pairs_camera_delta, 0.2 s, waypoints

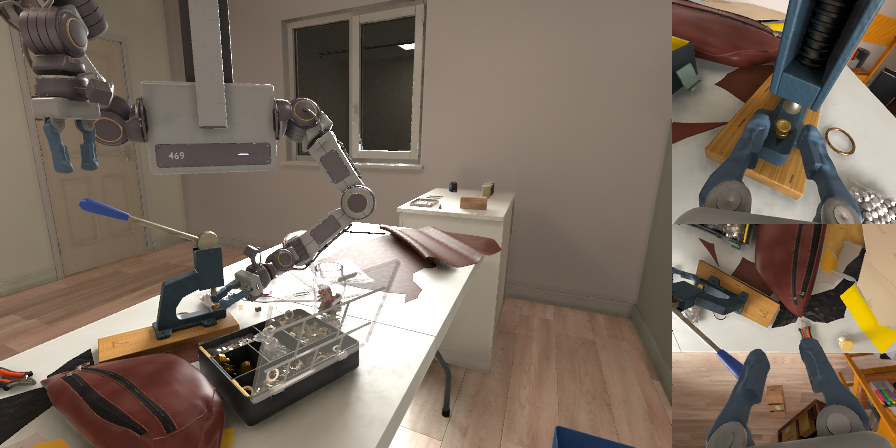R -392 -93 570, 1 97 23, -22 23 -95, 28. L -262 174 866, -66 43 -62, -73 -15 67, 26. Base. Camera 363, -1 -97 -23

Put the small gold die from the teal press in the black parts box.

R: position x=+0 y=+0 z=+0 rotation rx=+0.0 ry=+0.1 rz=+0.0 | L: position x=-7 y=+3 z=-8 rotation rx=-0.3 ry=+0.1 rz=+0.2 | base forward=+0 left=+0 turn_left=+0.0
